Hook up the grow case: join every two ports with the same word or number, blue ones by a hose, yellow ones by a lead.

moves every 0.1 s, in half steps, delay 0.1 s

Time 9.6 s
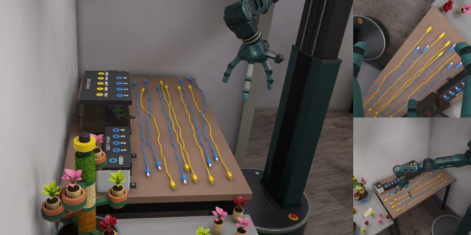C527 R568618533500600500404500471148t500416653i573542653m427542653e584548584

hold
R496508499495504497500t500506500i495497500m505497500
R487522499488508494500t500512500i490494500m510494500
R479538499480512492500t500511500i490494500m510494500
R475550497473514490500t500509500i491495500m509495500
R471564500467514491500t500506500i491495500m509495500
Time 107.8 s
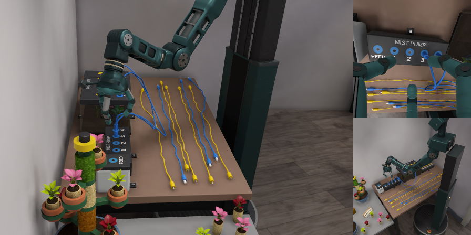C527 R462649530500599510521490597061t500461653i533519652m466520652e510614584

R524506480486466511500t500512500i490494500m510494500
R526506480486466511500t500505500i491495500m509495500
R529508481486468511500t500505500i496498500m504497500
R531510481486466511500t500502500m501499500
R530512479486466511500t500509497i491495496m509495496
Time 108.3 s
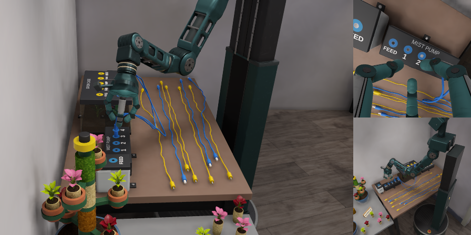C527 R469651524488599496491503600032t500475653i521512652m479512653e517620588

R530512479488466509500t500501500i498499500m502499500
R531514481488466509500t500505498i493496497m507496497
R531514481488466511500t500497501i503502502m497501502
R532514480488466511500
R534514480488464511500
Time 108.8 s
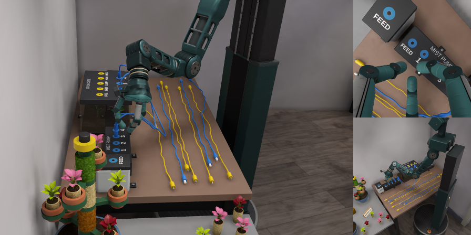C527 R477654519482596480461512591020t500481651i516509651m484509651e522623592

R533516482488464511500
R533518482490464510500
R533518484490466512500
R533520484490466512500
R534520486489466513500
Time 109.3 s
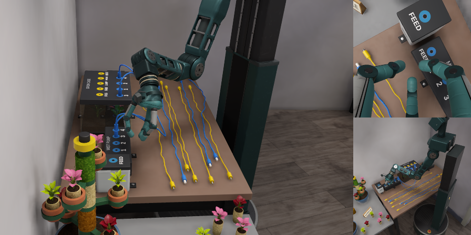C527 R485658513481592465433514573027t500478652i519511653m481511653e526626594

R532520487490464512500
R532520489490464512500
R530518487490466512500
R530520489490466512500
R531522491491466514500
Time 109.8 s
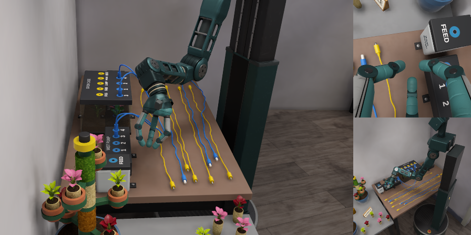C527 R494663510484586451412510547027t500478652i519511653m481511653e529627596

R529522493491466514500
R527522494491466514500
R527520494491466514500
R525520494489466515500
R525522494489466515500
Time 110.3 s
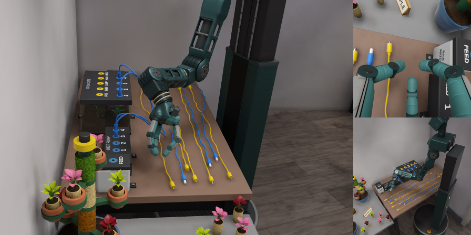C527 R502668507490579440402501518027t500478652i519511653m481511653e531628597

R524522497489466517500
R522520497489468517500
R520520500489468517500
R518520500489468517500
R518520500487468517500
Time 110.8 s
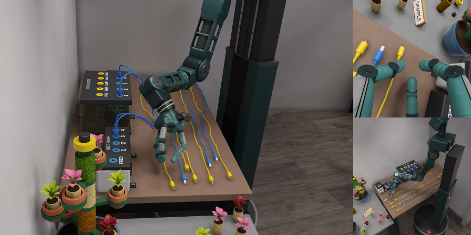C527 R508673506498572430402487489027t500478652i519511653m481511653e531628597

R516518498487468517500
R514518499486468518500
R512518499485468516500
R511520502485470516500
R508518500487474513500
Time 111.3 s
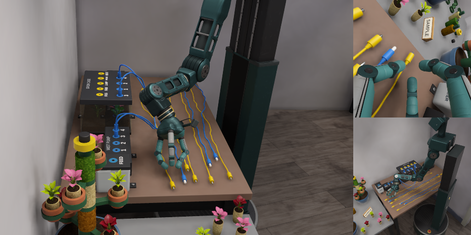C527 R512678506508564423411471466027t500478652i519511653m481511653e531628596

R506516499488480511500
R504510499
R502504500498496502500
hold
hold
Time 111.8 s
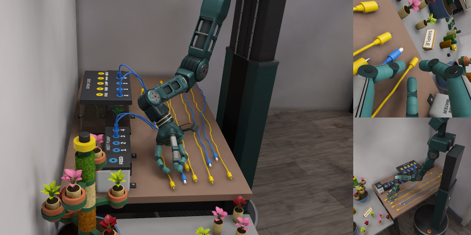C527 R514681506517557420421459455027t500478652i519511653m481511653e530627595

R497504486
R493508471
R492512463
R492514463
R497516470
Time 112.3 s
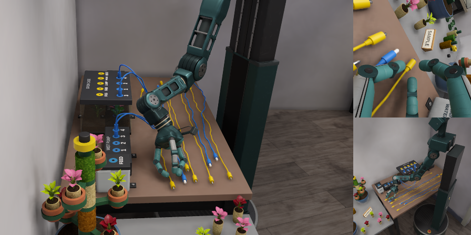C527 R513683501517557420421459454027t500478652i519511653m481511653e527625591

R503518477
R505518487
R502514491
R500510498
hold
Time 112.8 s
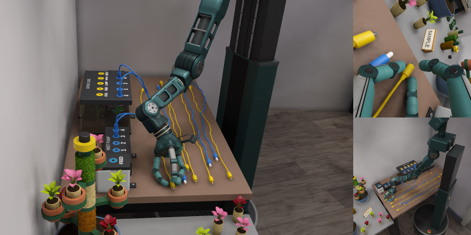C527 R513687495517557420421459455026t500479652i519511653m481511652e524620584

Rt500498501
Rt500501501i497499500m502499500
Rt500503501i496497500m504498500
Rt500503501
Rt500499500i498499499m501500500
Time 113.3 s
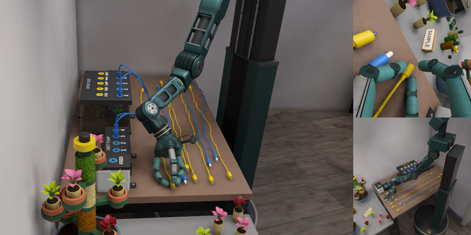C527 R513687495517557420421459455021t500482652i517510653m484509652e524620583

Rt500503499i493496497m505497498
Rt500507497i489494494m510494495
Rt500509497i488493494m512493494
hold
Rt500508497
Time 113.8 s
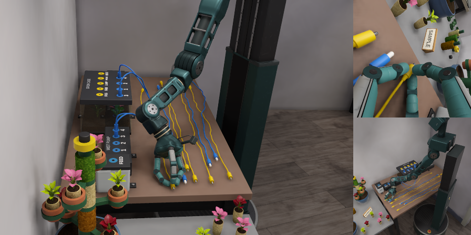C527 R513687495517557420421459454007t500485651i506504648m488507651e524620583

R500500500
R500496500
R498488500500500502500t500506497i501500501m508495496
R493474506499500506500t500505498i503502502m506496497
R486464511499500515500
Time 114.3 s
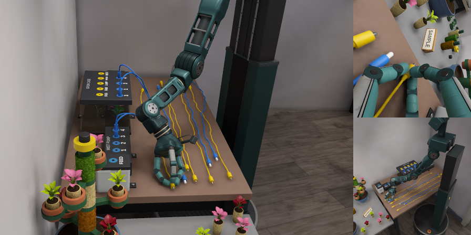C527 R513686495516558420421459454005t500485651i504502647m488507651e524621584

R473454518497502525500t500502499i505503503m503498499
R461446519495504532500
R453442519493504534500i502501501
R446440516494504536500t500504498i499500499m505497497
R443444513492502537500t500503498i500500499m504498498
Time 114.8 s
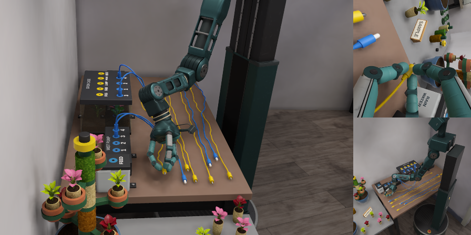C527 R506676499504557418430444457010t500485652i509505650m487508652e530626593

R443450509492502537500
R445460502491502535500i501501501
R450472495489502535500m503498499
R456488487487500536500
R462498486487498534500
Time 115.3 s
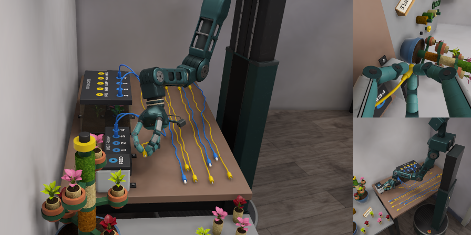C527 R490662501484548414453419464011t500484651i509505650m487507652e531628596

R473506488491498525500
R482512492495500515500i499500500m504497498
R491508496498500509500m504497498
Rm504497498
Rm504497498
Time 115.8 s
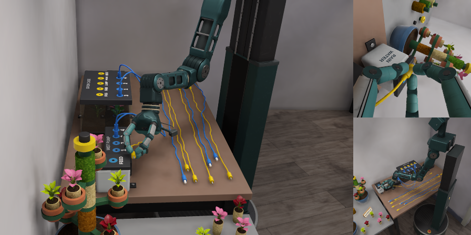C527 R483663498476538411471409470010t500485651i509505650m487508652e531628597

hold
R500502500t500503499m503498498
R496504499498500498500t500502500i501501501m502498499
R491506498496498499500m502498499
R490508500496496499500m502498499
R492508500494494499500t500503499m502498499
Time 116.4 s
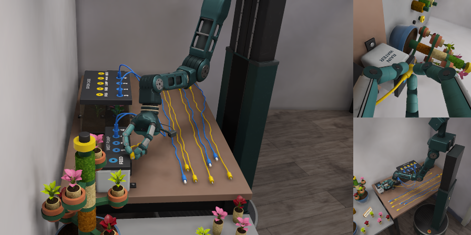C527 R482664498477536410470409471011t500484652i509505651m487508652e531628597

R492508502494492499500
R490510502494492499500
R490512500493494497500
R490512500493494497500
hold
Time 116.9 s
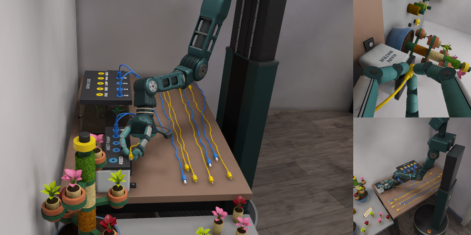C527 R481665497483531406471408475011t500485652i510506651m486508652e529627597

Ri498499499m503497498
hold
Ri497498498
hold
Ri498499499m502499499
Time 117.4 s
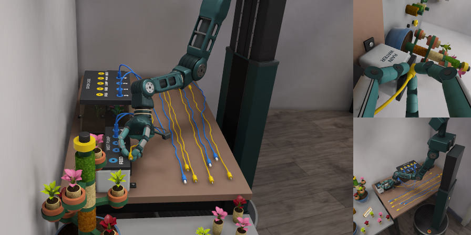C527 R480666498484529406471407476012t500486652i512507651m487507652e528627597

Rt500504498i493496497m505497498
R504496501t500512493i482490489m516491490
R509488504t500521487i472484478m527485480
R508476508501506496500t500522486i472484477m529484478
R502466516502512489500t500516491i478488484m522488485
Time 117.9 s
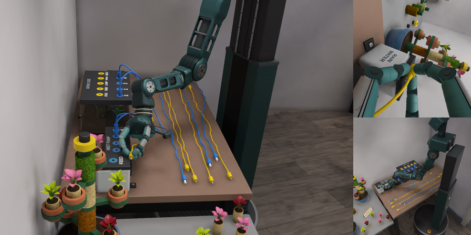C527 R481665498484530406471407476008t500487650i510506650m488507651e529628598

R494458526502520483500m522489485
R485456534501526477500m522489485
R480456539501528475500i478488484m522489485
R479458542500530473500i478488484m522489485
R477460544500530473500t500517490i477487483m524488484
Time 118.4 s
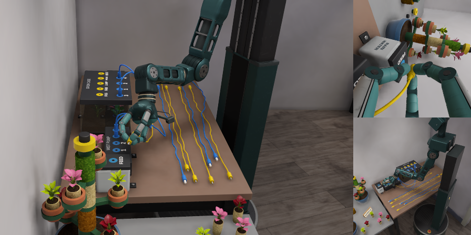C527 R478655505472535410453414481008t500488650i510506650m488507651e531629601

R476462546501528475500t500520488i474486479m527486480
R474464549499528476500t500516491i478488484m523489485
R475466551498528474500t500517490i477488483m524488484
R473468553496530474500t501516491i478488484m523489485
R473468553497530476500i478488484m523490485
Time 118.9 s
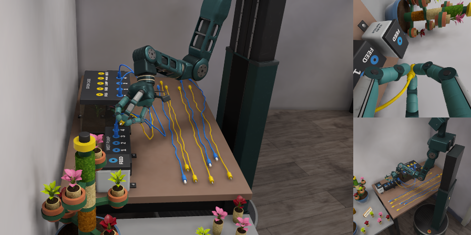C527 R472645518459543419431428496008t500488650i510506650m488507651e530630604

R473472555497530476500i478488484m523490485
R473474555496528474500i478488484m523490485
R473476555496528474500i478489484m523490485
R474478557495530477500t501516491i478489484m523490485
R476480557495530477500t501516491i478489484m523490485
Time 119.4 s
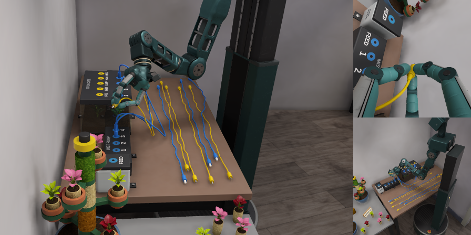C527 R464638533450552430418445518008t500488650i510506650m488507651e528630607

R476484557495530477500t501516491i478489484m523490485
R475484555495530477500t501516491i478489484m523490485
R475486555495530477500t501516491i478489484m523491485
R478490556495530477500t501516491i478489484m523491485
R477492554495530477500t501516491i478489484m524491485
